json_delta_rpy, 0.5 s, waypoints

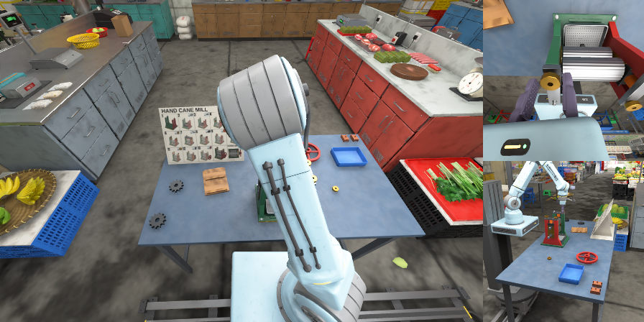R 469 80 250, -1 0 -100, 27 -96 0, 40. Base. Head 0 49. Camera 18 184 779, 65 0 -76, 0 -100 0

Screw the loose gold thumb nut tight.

{"arm": {"position": {"x": 14.1, "y": 16.3, "z": 0.0}, "rotation": {"roll": 0.0, "pitch": -0.1, "yaw": 66.5}}, "base": {"forward": -0.1, "left": 0.0, "turn_left": 0.0}}
